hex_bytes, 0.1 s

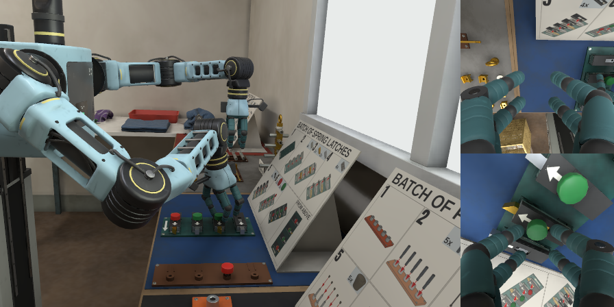R 1 371 889, 18 97 16, -63 -1 77, 30, tips 19 -23 131, 19 23 131, -19 23 131, -19 -23 131. L 26 229 1093, 0 100 -1, 10 -1 -99, 30, tips 19 23 131, 19 -23 131, -19 -23 131, -19 23 131. Base. Camera 419, 1 24 97, 100 -4 0

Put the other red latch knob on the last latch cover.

80D7DF7B57E1803784BA3800800800800800800800800800800800800800800800800800800BB7800800800800800800800800800800800800800800800
